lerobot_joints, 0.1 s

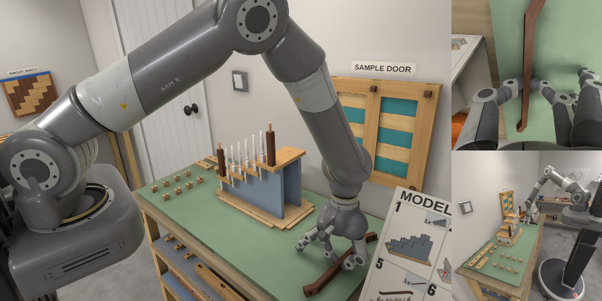R joints 25 57 11 96 -29 34 -110, 598 -157 41, 0 0 -100, -17 98 0, 6, tips 0 -16 175, 30 105 171, 0 13 177, -30 105 171. Torso joints 881. Base. Camera 93 -557 647, 43 81 -41, 86 -50 -11
{"j1.pos": 25.1, "j2.pos": 57.1, "j3.pos": 11.4, "j4.pos": 96.1, "j5.pos": -28.8, "j6.pos": 33.5, "j7.pos": -109.5, "grip.pos": 4, "thumb_x.pos": 0.0, "thumb_y.pos": -16.2, "thumb_z.pos": 174.7, "index_x.pos": 30.3, "index_y.pos": 105.4, "index_z.pos": 171.3, "middle_x.pos": 0.0, "middle_y.pos": 12.8, "middle_z.pos": 177.2, "ring_x.pos": -30.3, "ring_y.pos": 105.4, "ring_z.pos": 171.3, "t1.pos": 880.6, "forward.pos": 0.0, "left.pos": 0.0, "turn_left.pos": 0.0}

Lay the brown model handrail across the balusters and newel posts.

{"j1.pos": 25.9, "j2.pos": 54.7, "j3.pos": 11.9, "j4.pos": 98.9, "j5.pos": -28.1, "j6.pos": 32.0, "j7.pos": -108.7, "grip.pos": 0, "thumb_x.pos": 0.0, "thumb_y.pos": 10.1, "thumb_z.pos": 160.9, "index_x.pos": 30.3, "index_y.pos": 99.3, "index_z.pos": 174.8, "middle_x.pos": 0.0, "middle_y.pos": -29.2, "middle_z.pos": 151.2, "ring_x.pos": -30.3, "ring_y.pos": 99.3, "ring_z.pos": 174.7, "t1.pos": 880.8, "forward.pos": 0.0, "left.pos": 0.0, "turn_left.pos": 0.0}
